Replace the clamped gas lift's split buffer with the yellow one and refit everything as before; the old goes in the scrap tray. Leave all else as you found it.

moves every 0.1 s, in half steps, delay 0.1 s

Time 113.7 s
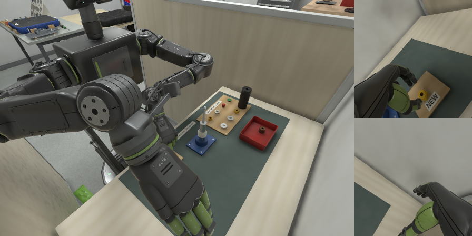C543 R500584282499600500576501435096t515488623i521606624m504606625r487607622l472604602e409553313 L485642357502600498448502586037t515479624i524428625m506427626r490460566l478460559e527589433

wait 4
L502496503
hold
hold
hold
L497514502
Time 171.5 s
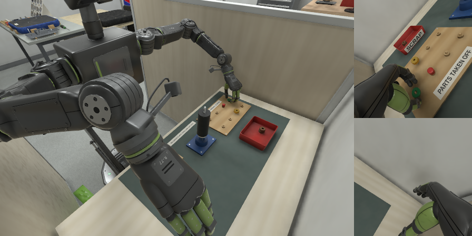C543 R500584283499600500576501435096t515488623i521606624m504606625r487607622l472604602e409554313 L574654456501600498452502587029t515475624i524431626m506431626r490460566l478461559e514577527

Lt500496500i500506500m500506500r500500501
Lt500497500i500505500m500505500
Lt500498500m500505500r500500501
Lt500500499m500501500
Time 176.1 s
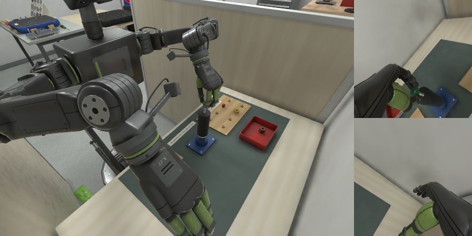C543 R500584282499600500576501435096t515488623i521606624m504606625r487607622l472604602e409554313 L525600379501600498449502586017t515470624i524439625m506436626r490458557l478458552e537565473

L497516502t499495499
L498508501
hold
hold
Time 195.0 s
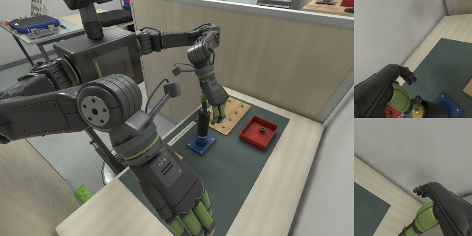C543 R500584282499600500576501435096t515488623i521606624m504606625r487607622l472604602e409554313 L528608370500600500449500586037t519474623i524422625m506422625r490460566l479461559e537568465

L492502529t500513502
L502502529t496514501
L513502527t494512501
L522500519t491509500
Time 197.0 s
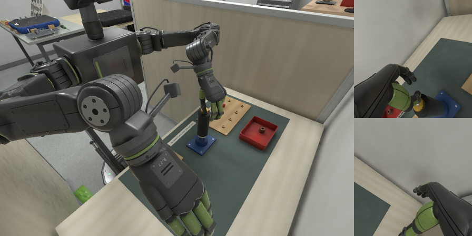C543 R499584282499600500576501435096t515488623i521606624m504606625r487607622l472604602e408554313 L529606374501600499449502586028t525464621i524422625m506422625r490460566l479461559e538568469

L516514518t502538503
L518514510t496541502
L518514503t493543501
L511516498t491543500
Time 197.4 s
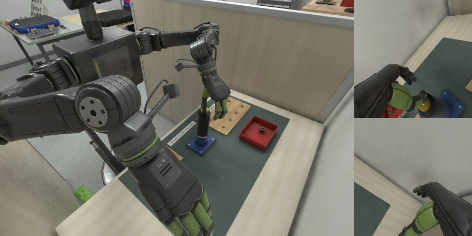C543 R500584282499600501576501435096t515488623i521606624m504606625r487607622l472604602e408554313 L533606373500600498448501585039t535475622i524422625m506422625r490460566l479461559e538568469

L504518495t486541498
L494518494t482537498
L485520495t479532497
L478520502t479526497
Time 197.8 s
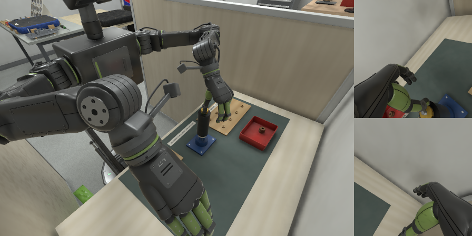C543 R500584282499600501576501435096t515488623i521606624m504606625r487607622l472604602e409554313 L532605369499600499448501585051t528488625i524422625m506422625r490460566l479461559e537568465

L475520509t482521496
L474522519t485518496
L478520528t488515497
L485518536t490515497
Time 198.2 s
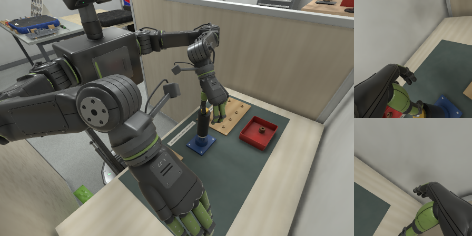C543 R500584282499600501576501435096t515488623i521606624m504606625r487607622l472604602e409554313 L528606369500600499448501586044t514480622i524422625m506422625r490460566l479461559e537568464

L492518539t493516498
L502516539t494518499e501502528
L509516540503498501500t497517503i500502500m500502500
L502514544503488501500t499514505
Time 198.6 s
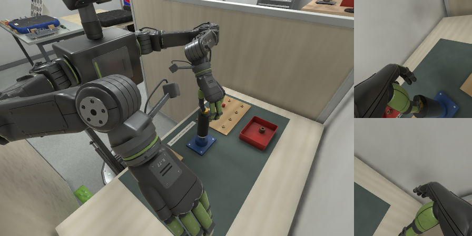C543 R500584282499600501576501435096t515488623i521606624m504606625r487607622l472604602e409554313 L527606373500600499448501586039t515475619i524422625m506422625r490460566l479461559e538568467

L493514545503478501500t498511505i500504500m500504500
L491514534503470501500t496512505
L493516519503462501500t495515504i500501500m500501500
L495518510503448501500t496505503i499505500m500505499r500500499l500500499
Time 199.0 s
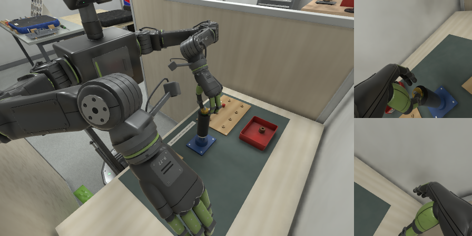C543 R500584283499600500576501435096t515488623i521606624m504606625r487607622l472604602e409554313 L526606379500600499434501575029t519470621i524425625m506425625r490460566l479461559e537567470

L495518508503438501500t498494500i499511499m500511498r500500497l500500498
L499502503501456497500t502474493i498516497m499515496l501500497
Lt503469489i498518495m499517495r500500497
Lt504469488i499516495m499514495r500500497l501499497
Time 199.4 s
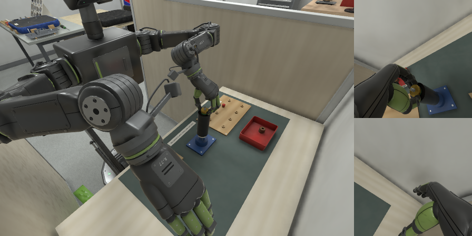C543 R500584282499600500576501435096t515488623i521606624m504606625r487607622l472604602e409554313 L526608380500600500412500548021t514471623i523434624m506435623r490460563l479461557e537566461

hold
Lt505469488i498517495m500514495r500500497l500500498
Lt505469487r500500497l500500498
Lm500513495l500500498
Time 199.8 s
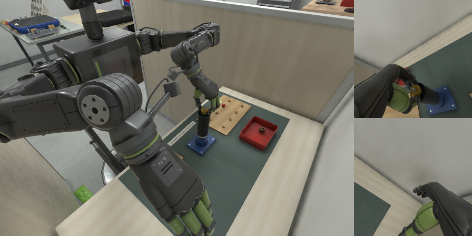C543 R500584282499600500576501435096t515488623i521606624m504606625r487607622l472604602e409554313 L526608380500600500413500549020t514471623i523435625m506437624r490460560l479461554e537566461

Lr500499498l500499498
L500498500500502500500
L500498500500516500500e501498513
L500498500498530501500t505468486r500499499l500499499
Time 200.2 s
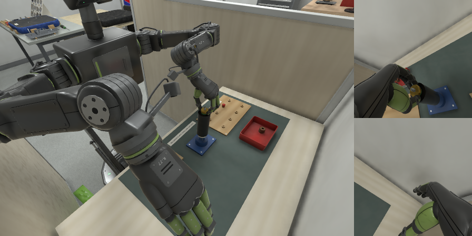C543 R500584282499600500576501435096t515488623i521606624m504606625r487607622l472604602e409554313 L526608380500600501415500552020t515471623i523435625m505437624r490459558l479460552e537566462

L500498500498536501500
L498498501500538500500
L497496499499540498500t501468486m500510495r499499499l500499499
L496496498499540498500
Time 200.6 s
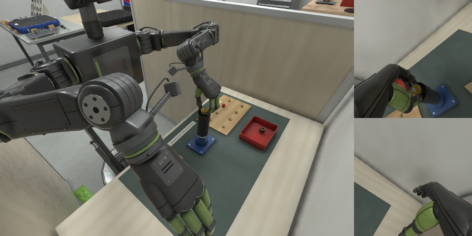C543 R500584283499600500576501435096t515488623i521606624m504606625r487607622l472604602e409554313 L526608380500600501431500573019t520471623i522434625m505439623r490459557l478459551e538567469

L496496498498540501500t497469487i499518494m501509496r499499499
L496496498498538501500e500504526
L493496497498530501500t493469487i499519493r500499499
L493496497499522498500
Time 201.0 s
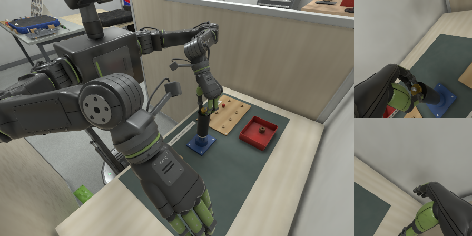C543 R500584283499600500576501435096t515488623i521606624m504606625r487607622l472604602e409554313 L527608380500600500449500586017t524470623i524434625m505440623r490458556l478458551e538568473

L493496497499518498500t489470487
L497498499500498500500
Lt487471487
hold
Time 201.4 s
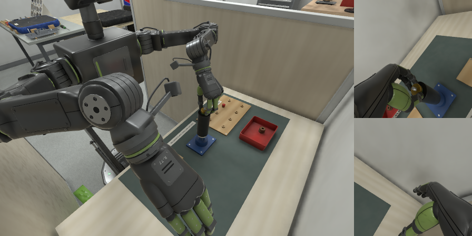C543 R500584282499600500576501435096t515488623i521606624m504606625r487607622l472604602e409554313 L527608380500600501451499587017t524470623i525434625m505440623r490457556l478458551e538569474

Lt486470486
hold
Lt487474489i497516495m500507497
L497496499t495489497i499507498m500503499
L497496499500504500500t501500500i500499500m500499500
L497494499t501502500i500497500m500497500
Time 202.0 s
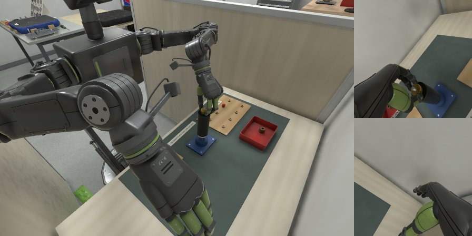C543 R500584282499600500576501435096t515488623i521606624m504606625r487607622l472604602e409554313 L527608380500600501451499587019t523470623i524433625m505440624r490457556l478458551e538569474

L497492499t500504500i500496500m500495500
L498476504t496508500i500493500m501489501r500501504l500502503
L502458511t493503500i499500500m501493501r500501503l500501503
L518474536t494500501i499503500m501497501r500501503
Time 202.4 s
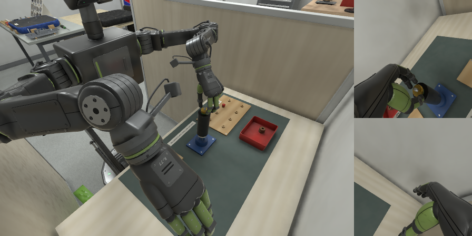C543 R500584282499600500576501435096t515488623i521606624m504606625r487607622l472604602e409554313 L527604381500600501453499588033t521477623i524427625m505431624r490458558l478459553e537567475

L538508566500498500500t495498501r500501505l501501505
L550538585t497498501i500502500
L552548588r500500504
L550552585500498500500r500500502l500500502e473522591
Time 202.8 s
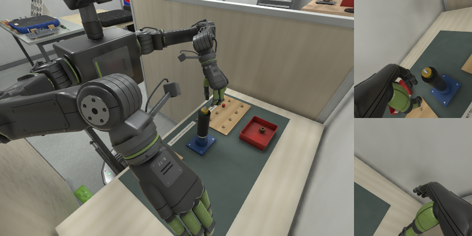C543 R500584283499600500576501435096t515488623i521606624m504606625r487607622l472604602e409554313 L537610397500600501452499588028t516475625i524432625m506431625r490459563l478460557e534572493

L549550583r500500502l500500502e467516590
L549550583500498500500
L549552583500498500500r500500502
L549550583t499500500r500501501
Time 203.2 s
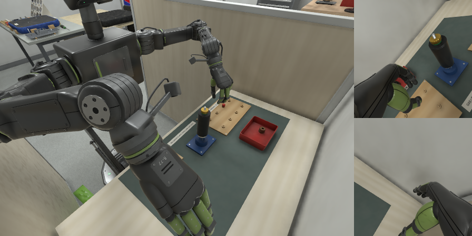C543 R500584283499600500576501435096t515488623i521606624m504606625r487607622l472604602e409554313 L547621415500600500451500587028t516475625i524432625m506431625r490459565l478460559e527575511

L550550585500498500500
L550550585
L549550583499498498500
L543554575499498498500
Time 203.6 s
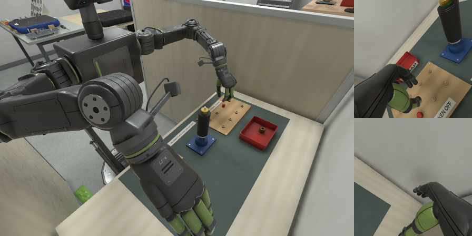C543 R500584283499600500576501435096t515488623i521606624m504606625r487607622l472604602e409554313 L558632433500600500450500586028t515475625i524432625m506431625r490460566l478460559e518576523

L538562566500498500500
L524558544
L510546520
L500528504
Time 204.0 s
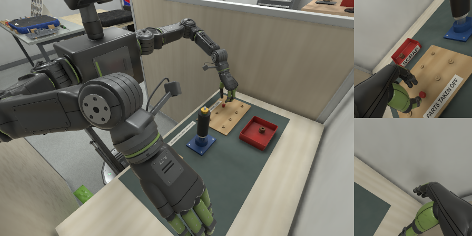C543 R500584283499600500576501435096t515488623i521606624m504606625r487607622l472604602e409554313 L564645443499600500449500586028t515475625i524432625m506431625r490460566l478460559e515577526

hold
L497498499
hold
hold
hold
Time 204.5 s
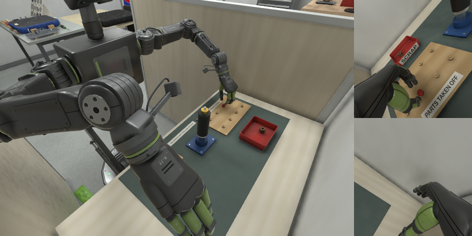C543 R500584283499600500576501435096t515488623i521606624m504606625r487607622l472604602e409554313 L564646443500600500449500586028t515475625i524432625m506431625r490460566l478460559e515577526

hold
L496496498
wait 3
L497514499
L496530498
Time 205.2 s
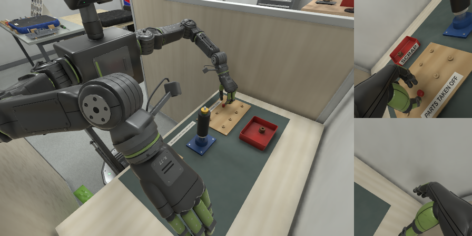C543 R500584283499600500576501435096t515488623i521606624m504606625r487607622l472604602e409554313 L564646443500600500449500586028t515475625i524432625m506431625r490460566l478460559e515577526

L497530499
L498518501t500494500i500505500m500504501
L498508501
L497504499t500494500i500505500m500504500
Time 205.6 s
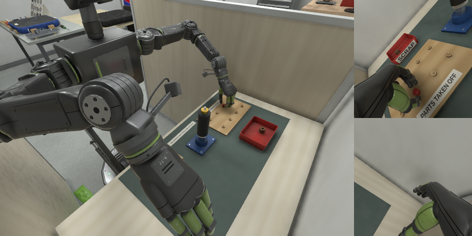C543 R500584283499600500576501435096t515488623i521606624m504606625r487607622l472604602e409554313 L564652442500600500449500586024t515472625i524434625m506433625r490460566l478460559e516578525

Lt500495500i500505500m500506500
Lt500495500i500505500m500506500
Lt500500499i500505500
Li500505500m500506500
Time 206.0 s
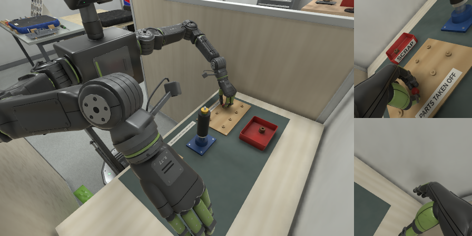C543 R500584283499600500576501435096t515488623i521606624m504606625r487607622l472604602e409554313 L564653442500600500449500586013t515468625i524440626m506439626r490460566l478460559e516578525

Lt500500499i500506500m500501499
Li500506500
Lt500499500i500502500m500502499
Lt501494499i499502499m500505499r500500499
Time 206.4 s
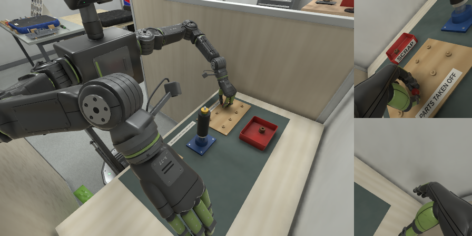C543 R500584283499600500576501435096t515488623i521606624m504606625r487607622l472604602e409554313 L564653442500600500449500586012t515470624i524445626m506441625r490460566l478460559e516578525

Lt501492498i499502498r500500497l501500498
Lt501491498i499503498
Lm500504498r500500497l501500497
L497494499t501491498i499504499m500505498r500500497
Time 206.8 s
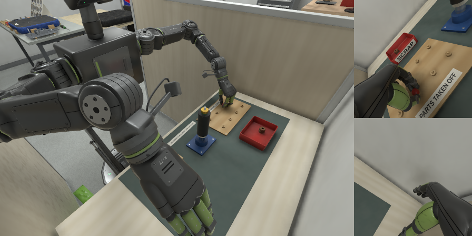C543 R500584283499600500576501435096t515488623i521606624m504606625r487607622l472604602e409554313 L564653442500600500449500586011t515469624i524444625m506442626r490460563l479460558e516578525

L497484499l501500498
L497470499r500500497l500500498
L496452498l500500498
L492438491t501491497r500499497l500500498
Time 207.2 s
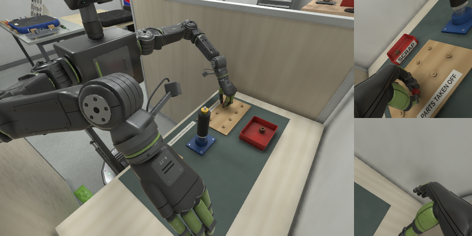C543 R500584283499600500576501435096t515488623i521606624m504606625r487607622l472604602e409554313 L563649442500600500449500586010t515469624i524444626m506442626r490460560l479460555e515577526

L481432470l500499498
L468432450t501490497i499505498m500506497r500499498l500499498
L459430436r500499498l500499498
L458430434
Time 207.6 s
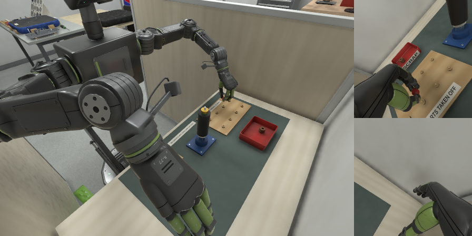C543 R500584283499600500576501435096t515488623i521606624m504606625r487607622l472604602e409554313 L560637436500600500449500586010t515469624i524444626m506442626r490459558l478459553e516577525

L458430434t501489497r500499499l500499499e533492462
L458432434r499498499e536488456
L458432434m499506497e539486449
L455432434e536486441
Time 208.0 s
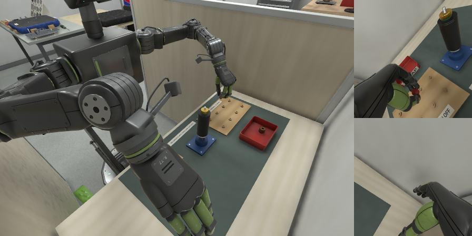C543 R500584283499600500576501435096t515488623i521606624m504606625r487607622l472604602e409554313 L550621420500600500449500586010t515469624i524445625m507443625r490458556l478458551e525575514

L457430433e535482437
L458432434e535480432
L458434434e532476427
L458432434e527468421
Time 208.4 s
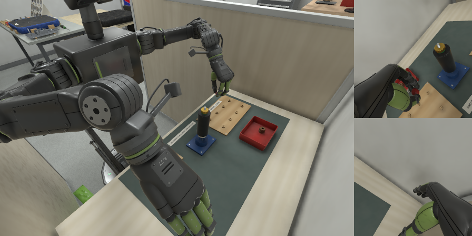C543 R500584282499600500576501435096t515488623i521606624m504606625r487607622l472604602e409554313 L542606406500600500449500586010t515469624i524445625m506443625r490457556l478458551e532570500

L454438432e524468418
L452446429e519466414
L452466426
L454482428
